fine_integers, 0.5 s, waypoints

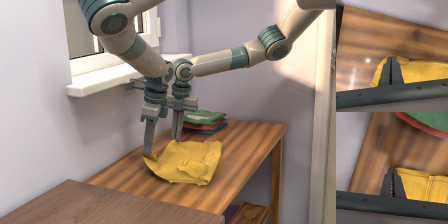R 583 116 809, 15 6 -99, -82 -56 -15, 3. L 489 334 852, 22 7 -97, 62 -78 8, 2. Base. Camera -388 1034 1285, 71 -65 -27, -68 -73 -5
58335,11633,80931,-26676,14116,-1545,299,48860,33361,85239,29365,10326,3632,222,0,0,0

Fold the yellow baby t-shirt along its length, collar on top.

57274,10820,82106,-26070,13802,-1874,219,45816,31743,87926,28999,11183,3199,0,5,11,-5
